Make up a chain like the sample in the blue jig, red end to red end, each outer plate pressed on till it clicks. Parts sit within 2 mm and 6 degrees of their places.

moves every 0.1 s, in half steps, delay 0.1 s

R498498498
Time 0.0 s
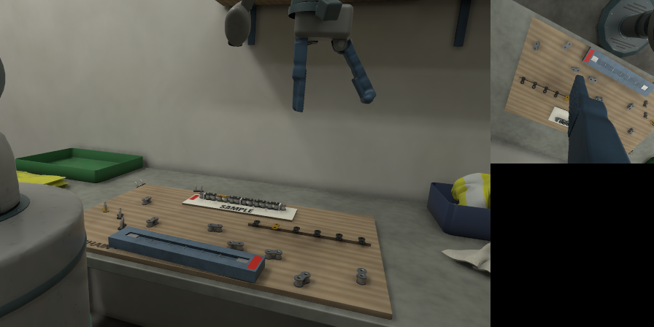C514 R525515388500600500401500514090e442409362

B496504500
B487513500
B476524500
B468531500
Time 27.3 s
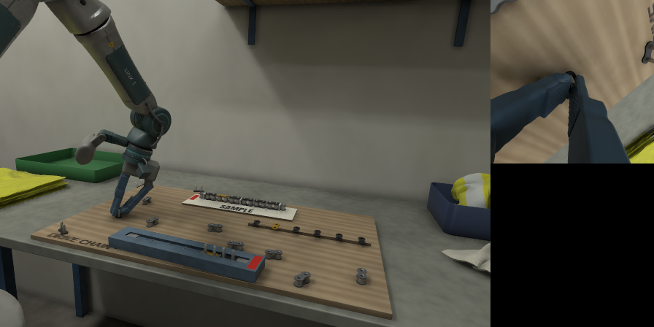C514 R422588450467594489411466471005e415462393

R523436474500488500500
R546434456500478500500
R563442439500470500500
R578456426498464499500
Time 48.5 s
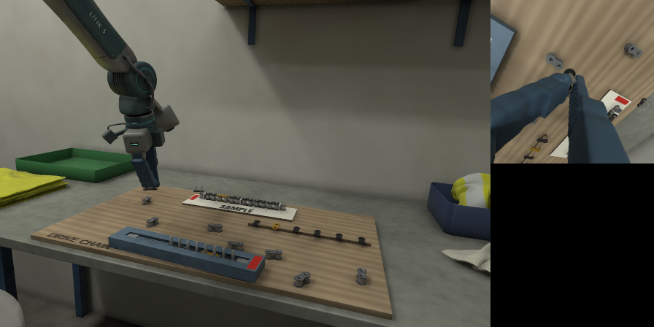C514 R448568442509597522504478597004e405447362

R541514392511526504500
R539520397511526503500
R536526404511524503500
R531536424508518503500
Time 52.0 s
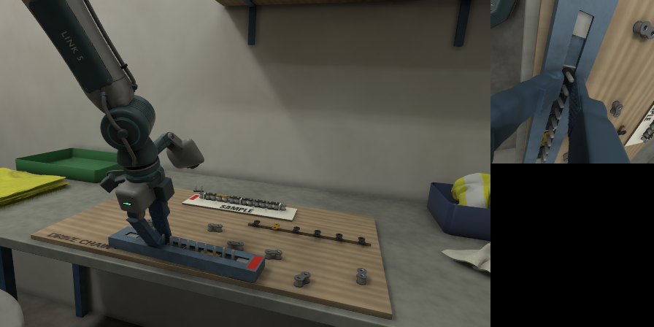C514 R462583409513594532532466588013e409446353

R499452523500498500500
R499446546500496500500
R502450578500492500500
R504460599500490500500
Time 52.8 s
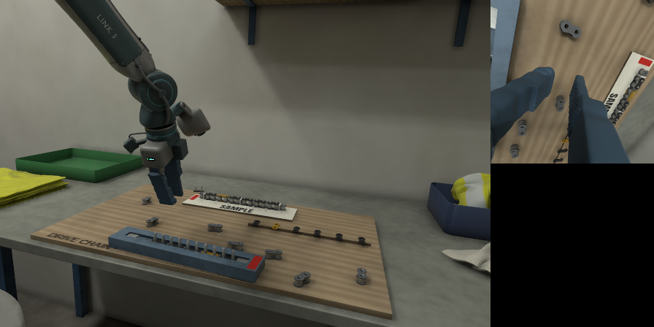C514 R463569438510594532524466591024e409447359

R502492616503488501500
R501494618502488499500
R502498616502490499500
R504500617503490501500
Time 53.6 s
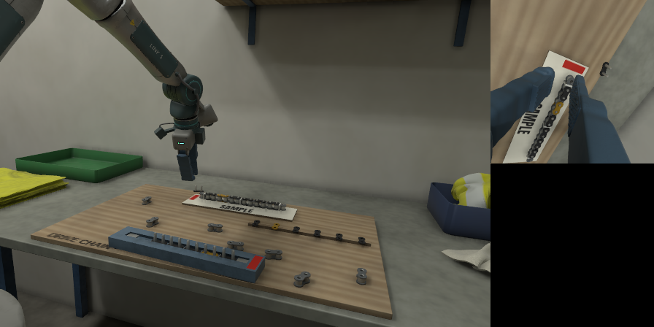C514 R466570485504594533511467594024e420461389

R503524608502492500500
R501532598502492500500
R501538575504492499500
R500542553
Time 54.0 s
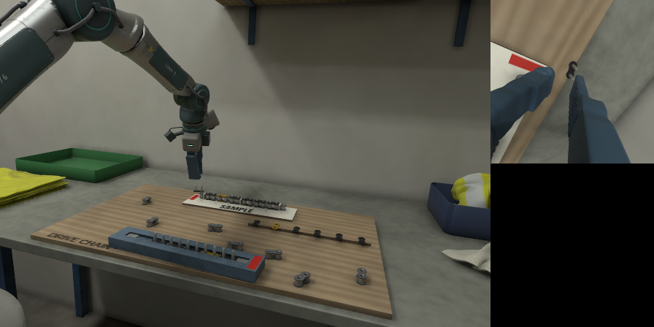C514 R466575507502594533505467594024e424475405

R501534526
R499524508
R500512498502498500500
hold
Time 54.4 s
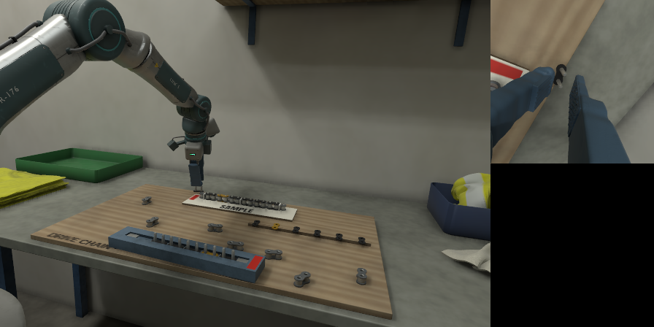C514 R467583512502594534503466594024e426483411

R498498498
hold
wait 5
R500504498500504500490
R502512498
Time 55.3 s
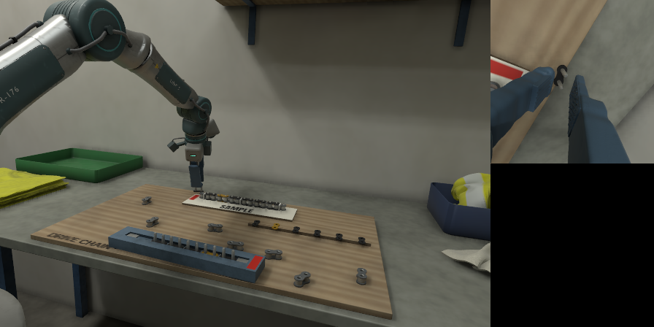C514 R467583512501594534503466594024e426483411

R502520498500504500500
R502520500
R500516498
R498512498
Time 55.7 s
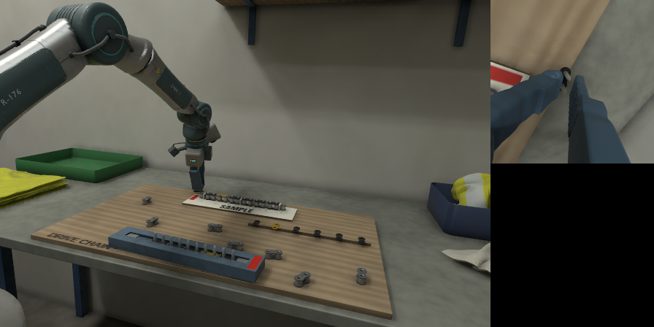C514 R467587512502594534505466594014e427485412

R498508498
R498506498
hold
hold
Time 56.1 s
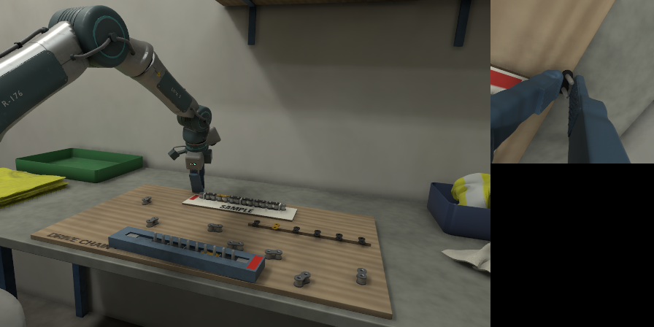C514 R467589512502594534505466594014e427486412

hold
R498496498500500500486
hold
hold
hold
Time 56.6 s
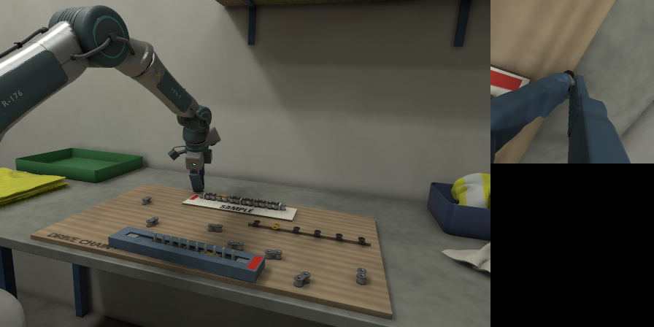C514 R467589512502594534505466594005e427486412

hold
hold
R498484498
R497468494
R496446480
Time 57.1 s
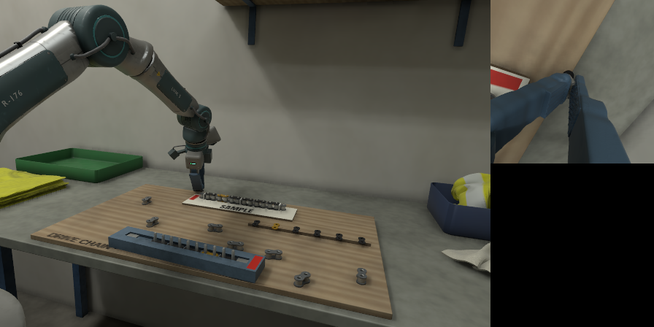C514 R467588512502594534505466594004e427485412

R492434459500504500500
R489434431500506500500
R485444407500508500500
R482458391498508500500
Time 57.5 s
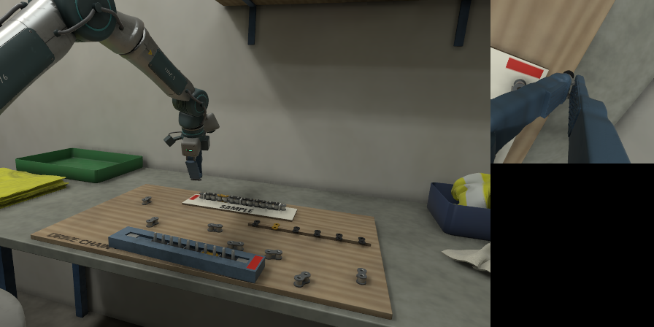C514 R465575500504594535509465593004e423471401

R481466385498510500500
R481474383498510500500
R481480383498510501500
R481486383498510501500
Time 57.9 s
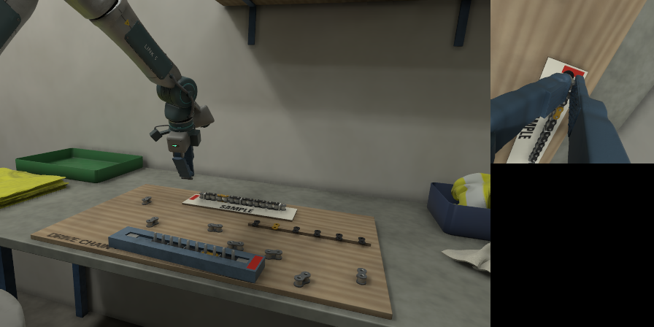C514 R462569477506594535515465592004e417458384

R480490383498510501500
R482494382496510501500
R482496381496510499500
R483500383497510499500
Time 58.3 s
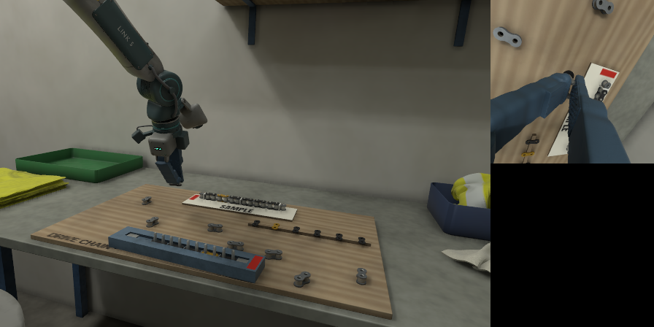C514 R459568456508594534521465591004e412451372

R480504381498510501500
R482508382498510501500
R483514383498510501500
R483520389497508499500
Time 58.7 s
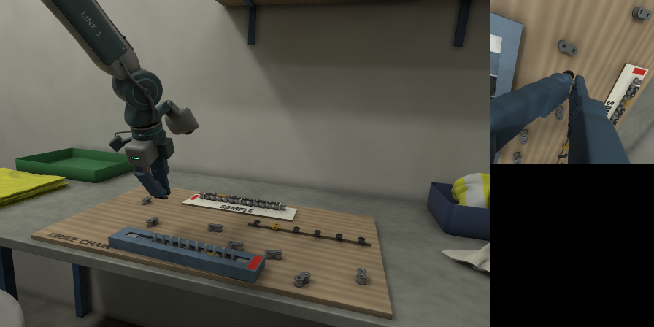C514 R455569433510594533527465590004e405445357

R484526399497508499500
R488534419498508501500
R491538442498506501500
R495536469
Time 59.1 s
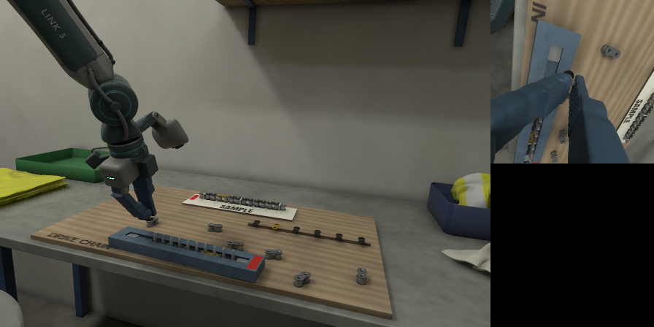C514 R452575414512594533532465588004e400444348

R498526488
R498514496
hold
hold
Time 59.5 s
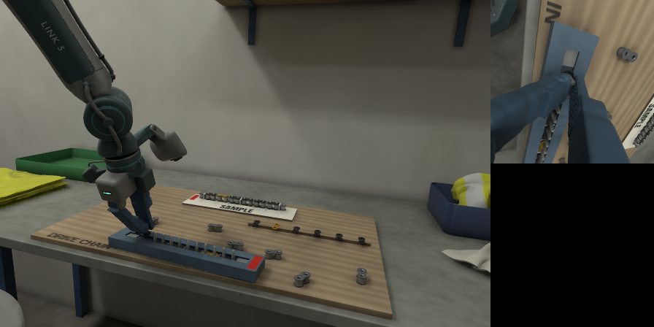C514 R452580412512594532532466588004e402444350

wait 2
R500504500
R501510502
R501514502
R500512500
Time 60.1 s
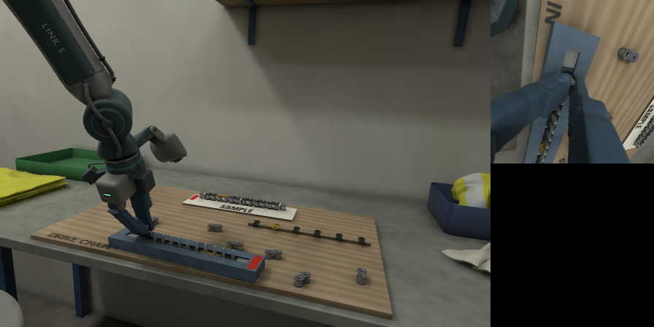C514 R452581412512594532532466588004e403444351

R498506496
R498504496502500499510
R497502499502500499507
R497500499
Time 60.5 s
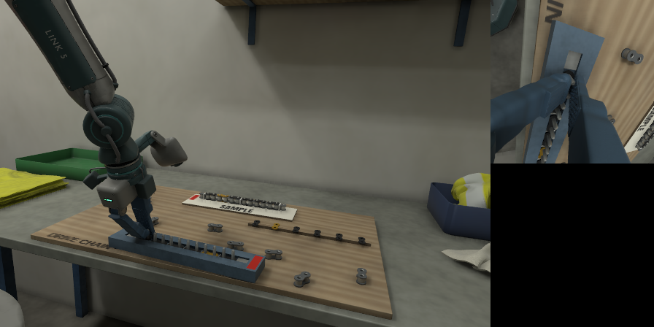C514 R452583412512594532532466588004e405445352

hold
R499496498
R500496500
R501494502
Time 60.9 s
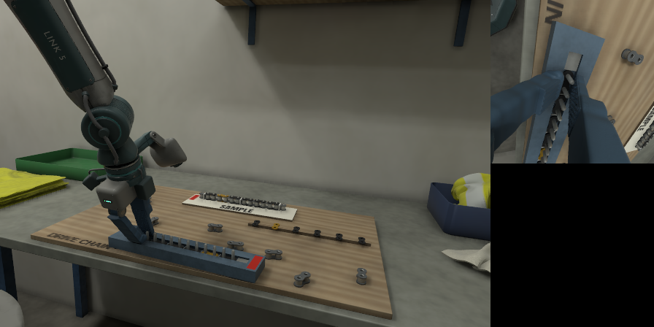C514 R452583412513594532532466588013e405445352

hold
hold
hold
R500484500
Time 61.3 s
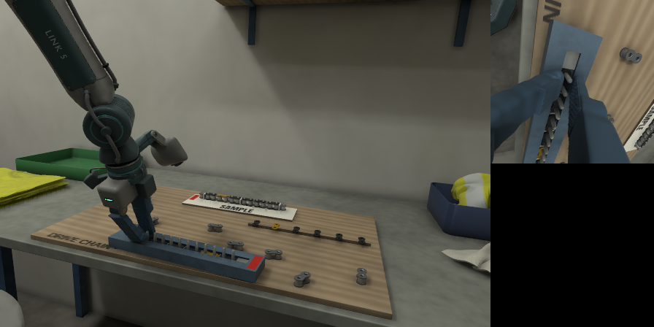C514 R453583413513594532532465588013e405445352

R499470503498498501517
R496458509496488502500
R493456517494474501500
R493462521494466501500
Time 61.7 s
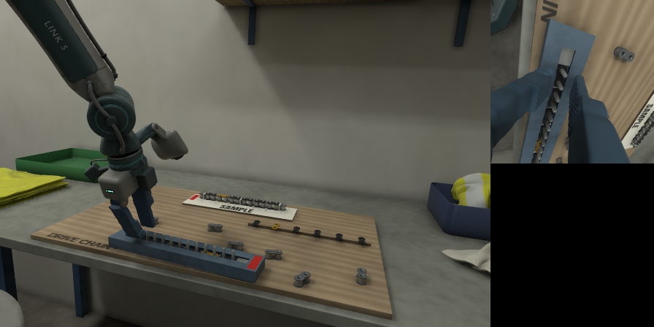C514 R453578414511594531530467589030e402444350

R493472525492462501500
R491482524492460501500
R492486525492460500500
R492488524492462501500
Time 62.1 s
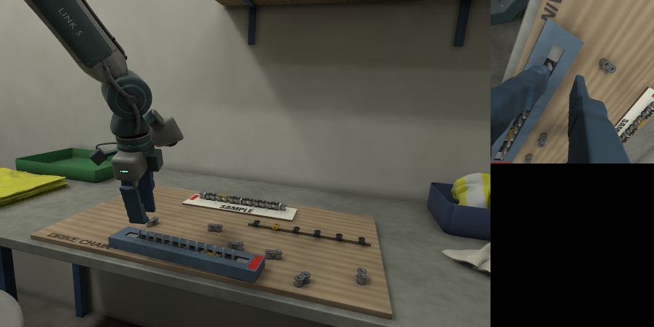C514 R451573419503596528506472596030e402444350

R492492525492462501500
R491494526492460500500
R489496525492460500500
R491496525492462497500
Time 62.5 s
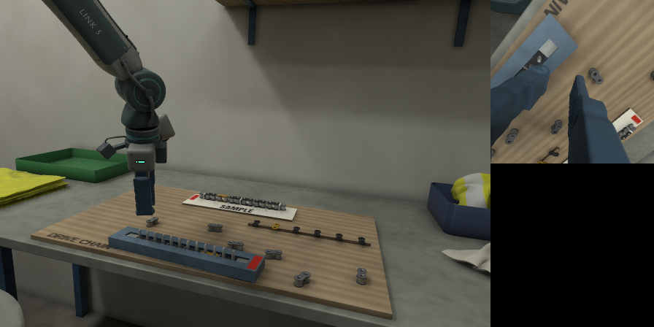C514 R450571424496598522479478595030e406445355

R491498523493462496500
R491498524493460496500
R491502524492460497500
R491504524493462497500
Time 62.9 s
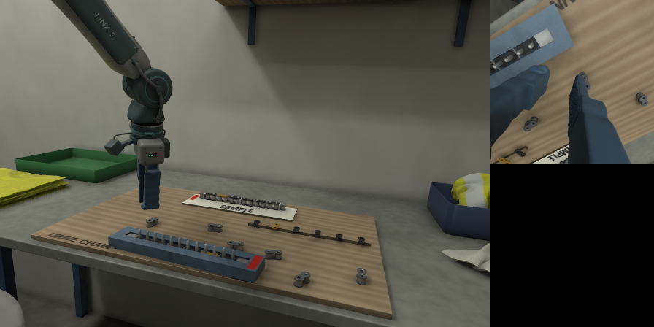C514 R448571429493599514453484587030e408447361

R493504526494462494500
R491506525494462494500
R490510525494462495500
R491514525494462495500
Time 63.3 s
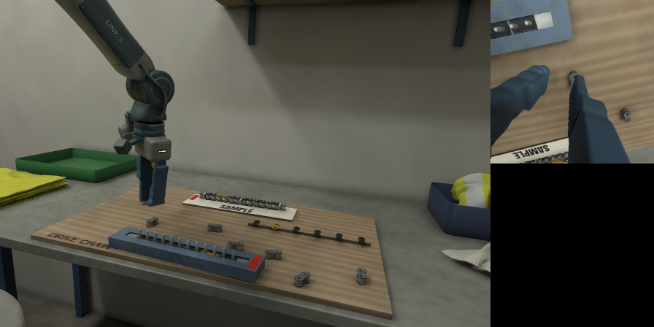C514 R447573435494600506429491569030e410450369

R492518524496462493500
R492528522496464493500
R491536519497468492500
R496534512498480497500
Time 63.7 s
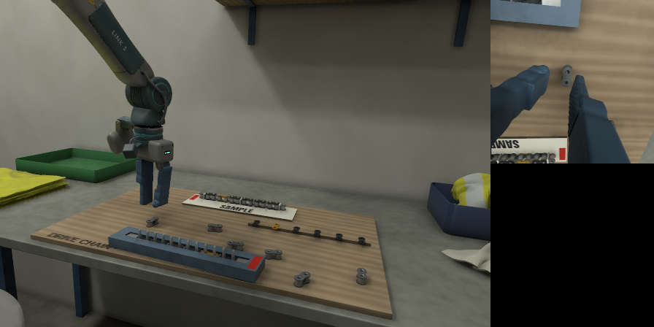C514 R446577440497600502414496551030e411452374

R497526504
R499512498
hold
hold
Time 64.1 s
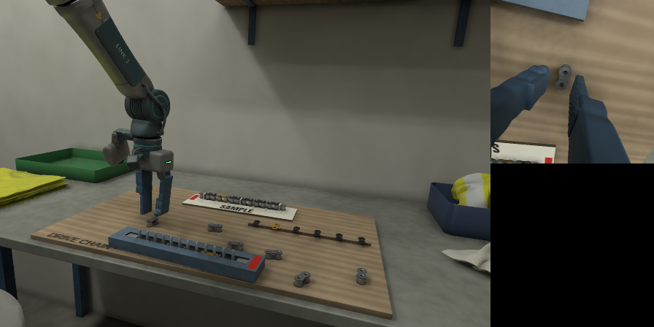C514 R445583441498600501410498543030e412454379

hold
hold
R502508499500500500492
R504516500
R504524500
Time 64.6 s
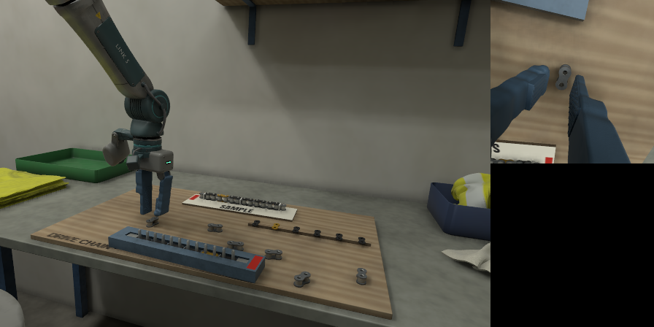C514 R445583441498600501410498543030e413454379

R501522497
R498522496
R499516498502502499500
R497512499
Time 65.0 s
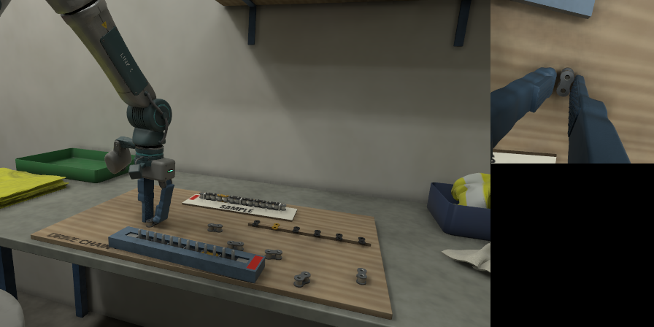C514 R446589441498600501410498543022e415456382

R497508499
hold
hold
R497504499500500500490
hold
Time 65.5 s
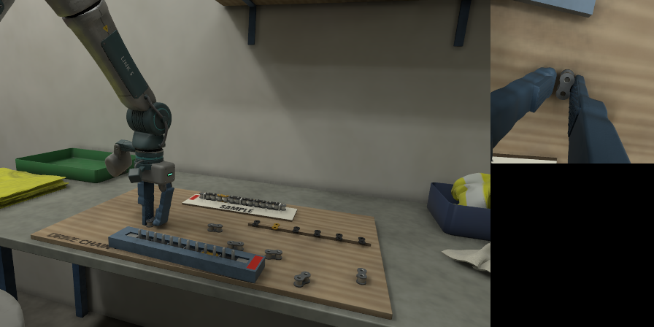C514 R446590442498600501410498544022e415456383

hold
hold
hold
hold
R497504499500500500494
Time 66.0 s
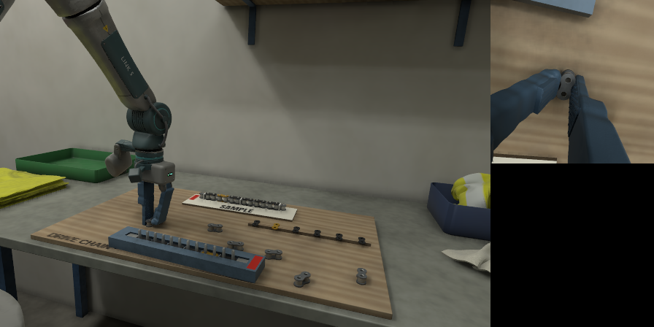C514 R446590442498600501410498544016e415456383

hold
hold
R497492499
R498476496500498500500
R508452489500492500500
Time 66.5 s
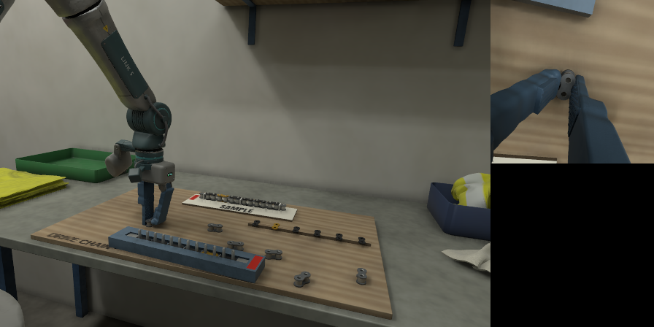C514 R446590442498600501410498544016e415456383

R518436478500482500500
R529438468500472500500
R536448463500466500500
R543462459500464500500
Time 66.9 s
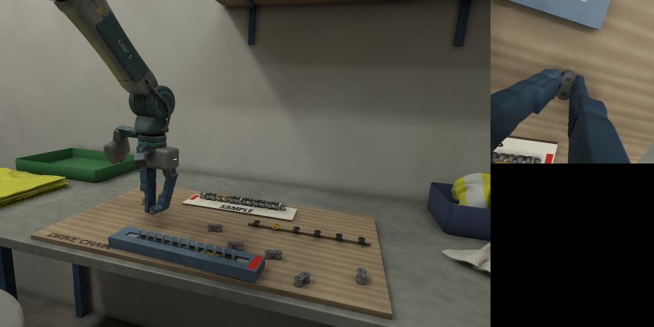C514 R449579438498600501406498534016e413452375

R544470458500462500500
R542476458498462500500
R540480457498462500500
R540482456498462500500
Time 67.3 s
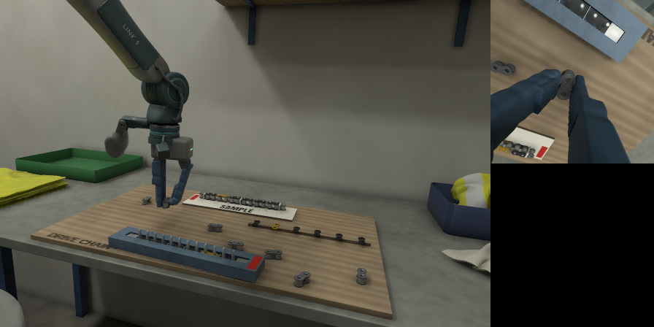C514 R459573429497600501400497504016e414450368

R541484457500462500500
R542486458500462500500
R543490459498462500500
R542492457498462500500
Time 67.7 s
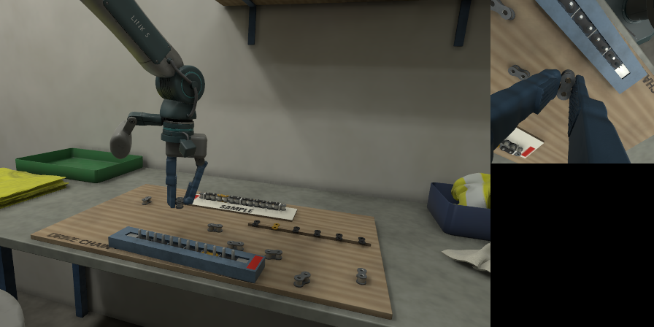C514 R467570422496600501402496481016e416450365

R540494457498462500500
R542494457500462500500
R541494458500462500500
R542496458498462499500
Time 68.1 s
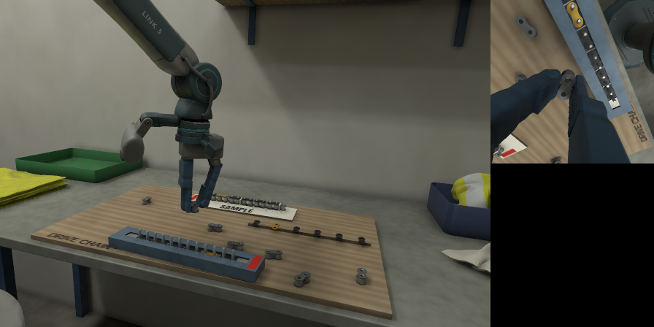C514 R476569413495600499411496455016e419450363

R540498458498460499500
R540500457498460499500
R541502456498462499500
R543502458499462499500
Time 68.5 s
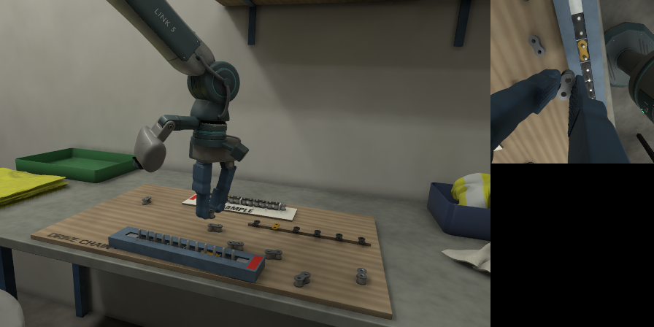C514 R484569405496600498427495432016e423451361

R541504459499462501500
R540508458498462501500
R541514457499464498500
R537522462499466498500
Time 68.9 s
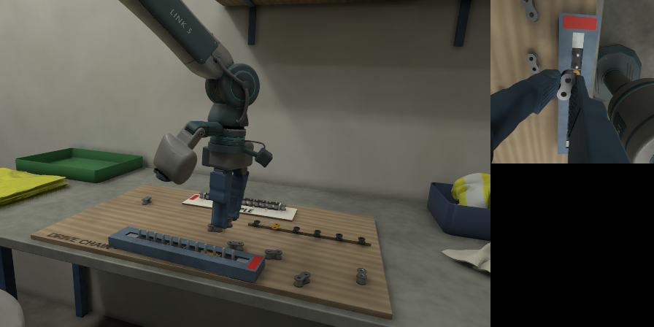C514 R494571396495600496450494413016e429453359

R531528469499472498500
R517530481499484498500
R505522491499494498500
R497512497
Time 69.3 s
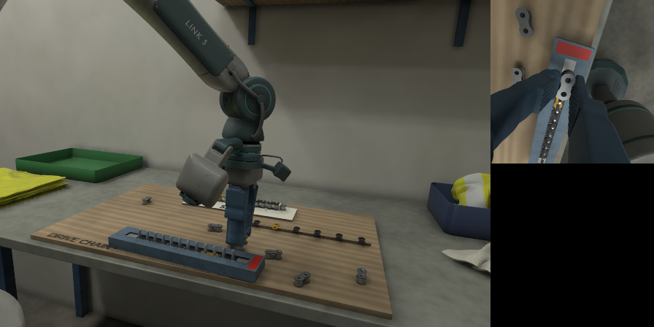C514 R500577391497600495465494407016e433454359

hold
hold
hold
R499498498
R499502498
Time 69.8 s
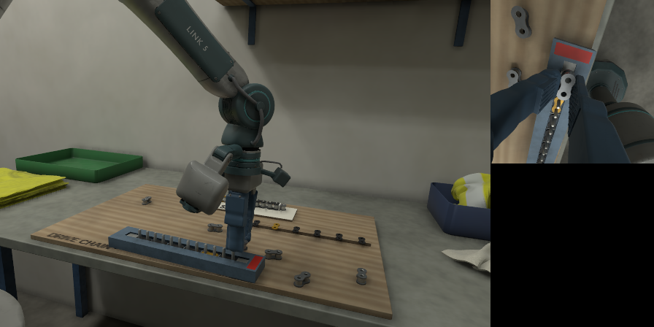C514 R500579390497600495465494406016e434455360

R499506496
R497508497
R497508499
R497510499
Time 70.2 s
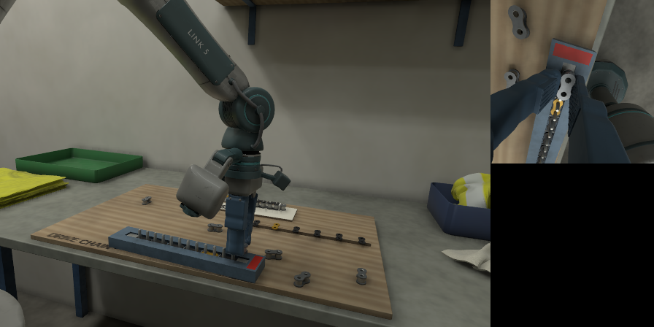C514 R500581390497600495465494406016e435456360

R499510498
R499508496
R497508497
R497506499
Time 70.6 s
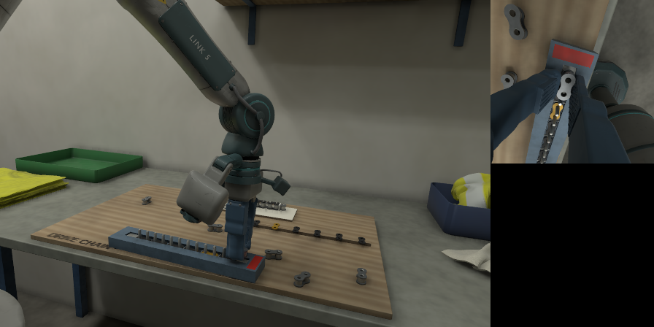C514 R500583390497600495465494406016e436456361

R497504499500500500510
R499500498500498500506
hold
hold
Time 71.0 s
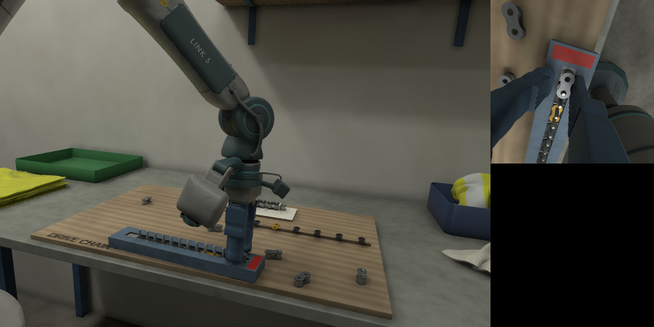C514 R500584390497600495466494406026e436457361

hold
R498498501
hold
hold
hold
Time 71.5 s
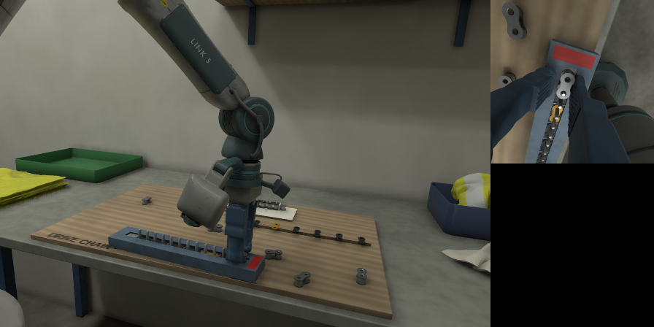C514 R500584390497600495466494406022e437457361

hold
R497484499
R499470498
R508450503502496499500
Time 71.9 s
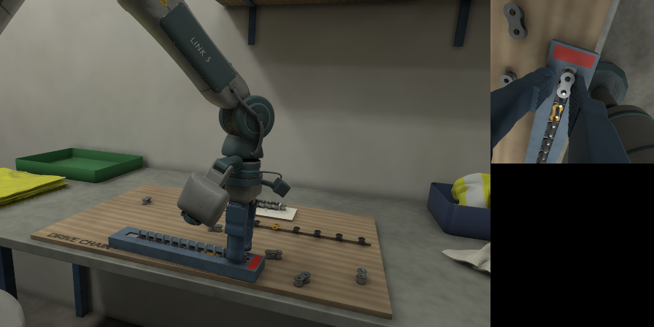C514 R500582390497600495466494406022e436456361

R522442513502490499508
R545448528504478499500
R563468541504468499500
R571500548504466499500
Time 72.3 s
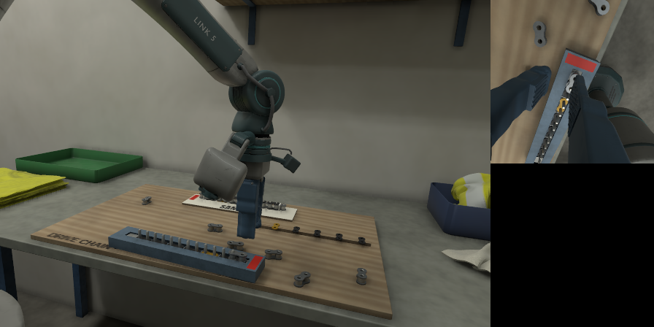C514 R508572395498600496479496402030e437457361

R565524545503468497500
R546540531504476497500
R526544515502486498500
R510538505
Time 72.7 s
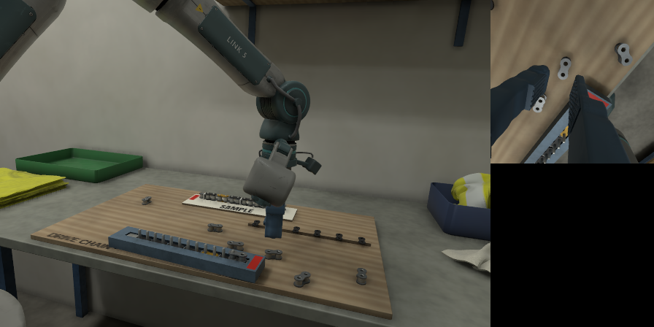C514 R518578402499600498496498400030e444463366

R502526502
R498512500
hold
hold
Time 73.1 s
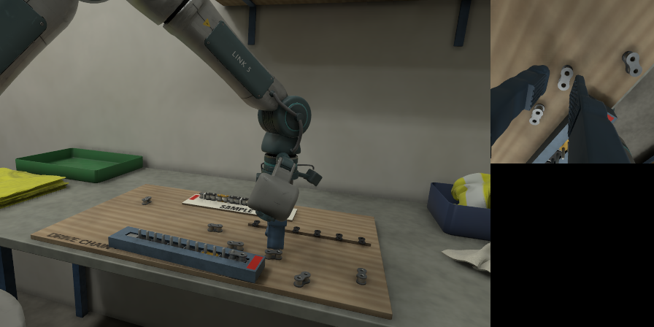C514 R519583403500600498497498400030e448466368

hold
R498506498502498500492
R496514498500496500500
R496522498
R498520500
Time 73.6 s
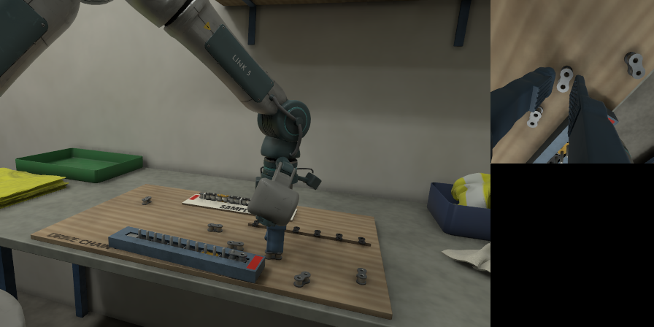C514 R519585402500600498498498400022e448466368

R498518500
R498514498
R498512498
R498506498
